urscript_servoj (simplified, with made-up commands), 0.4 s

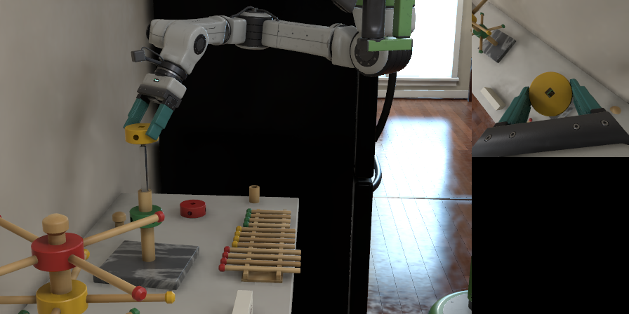R joints 58 94 -86 102 -96 57 17, 889 22 327, 52 31 -80, 51 -86 0, 71. Torso joints 453. Base. Camera 1017 1441 671, -22 -93 -28, -97 23 -1
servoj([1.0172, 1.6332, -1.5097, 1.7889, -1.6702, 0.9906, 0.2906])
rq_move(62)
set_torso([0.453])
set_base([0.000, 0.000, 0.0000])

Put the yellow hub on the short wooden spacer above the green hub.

servoj([1.0156, 1.5985, -1.5503, 1.7925, -1.7163, 0.9630, 0.2932])
rq_move(88)
set_base([0.000, 0.000, 0.0003])
